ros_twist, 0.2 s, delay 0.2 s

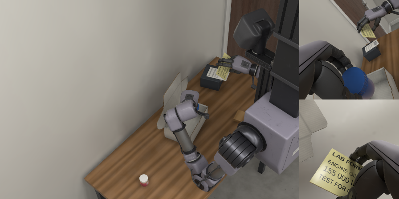R 525 -295 233, 86 13 -48, 35 53 77, 66, tips 14 8 124, 25 92 125, 5 85 125, -12 42 56, -28 40 51. L 416 51 306, 26 -19 -95, -54 79 -30, 47, tips 15 -13 124, 23 -76 125, 5 -74 125, -12 -43 56, -28 -40 51. Base. Camera -395 898 1702, 53 -40 -75, -67 -74 -8

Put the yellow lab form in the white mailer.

right_twist: {linear: {x: 0.000, y: 0.000, z: 0.000}, angular: {x: 0.00, y: 0.00, z: 0.00}}
right_gripper: {position: 0.051}
right_thumb: {thumb_x: 0.000, thumb_y: 0.000, thumb_z: 0.000}
right_index: {index_x: 0.000, index_y: 0.000, index_z: 0.000}
right_middle: {middle_x: 0.000, middle_y: 0.000, middle_z: 0.000}
right_ring: {ring_x: 0.000, ring_y: 0.000, ring_z: 0.000}
right_little: {little_x: 0.000, little_y: 0.000, little_z: 0.000}
left_twist: {linear: {x: 0.000, y: 0.000, z: 0.000}, angular: {x: 0.00, y: 0.00, z: 0.00}}
left_gripper: {position: 0.032}
left_thumb: {thumb_x: 0.000, thumb_y: 0.000, thumb_z: 0.000}
left_index: {index_x: 0.000, index_y: 0.000, index_z: 0.000}
left_middle: {middle_x: 0.000, middle_y: 0.000, middle_z: 0.000}
left_ring: {ring_x: 0.000, ring_y: 0.000, ring_z: 0.000}
left_little: {little_x: 0.000, little_y: 0.000, little_z: 0.000}
cmd_vel: {linear: {x: 0.021, y: -0.031}, angular: {z: -0.06}}
